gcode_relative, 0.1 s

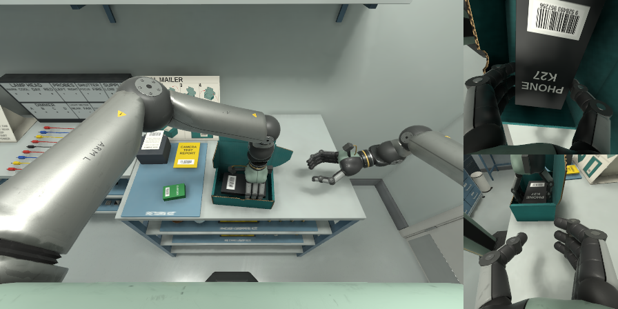R 504 -305 979, 1 88 -47, 100 -1 0, 44, tips 0 -32 145, 23 30 146, 0 30 146, -23 30 147. L 484 -85 906, -1 1 -100, 100 -4 -1, 82, tips 0 54 145, 23 -44 147, 0 -45 147, -23 -47 147. Base. Head 0 52. Camera 131 -3 1558, 61 0 -79, 0 -100 0

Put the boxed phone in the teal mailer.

T1 G91 G1 X0.0 Y0.0 Z0.0 A0.0 B0.0 C0.0 S44.2
T2 G91 G1 X0.2 Y-0.1 Z-8.0 A0.0 B0.0 C0.0 S67.3
